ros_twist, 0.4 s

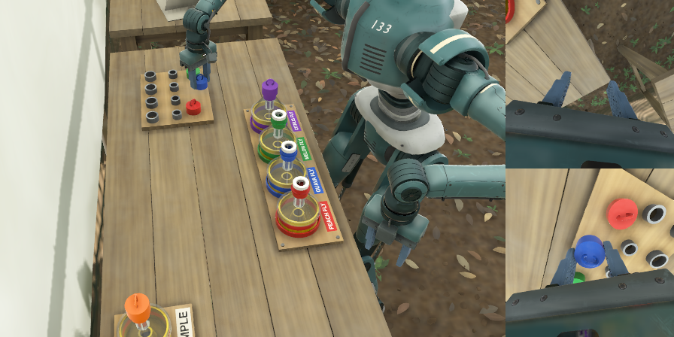R 411 -401 80, 1 -1 -100, 93 38 1, 43. L 301 432 178, 1 0 -100, -49 87 0, 59. Base. Camera 804 901 1053, -28 -64 -71, -92 40 0

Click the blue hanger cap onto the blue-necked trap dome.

right_twist: {linear: {x: -0.041, y: 0.225, z: 0.096}, angular: {x: 0.00, y: 0.01, z: 0.02}}
right_gripper: {position: 0.039}
left_twist: {linear: {x: 0.000, y: 0.000, z: 0.000}, angular: {x: 0.00, y: 0.00, z: 0.00}}
left_gripper: {position: 0.059}
cmd_vel: {linear: {x: 0.000, y: 0.000}, angular: {z: 0.000}}
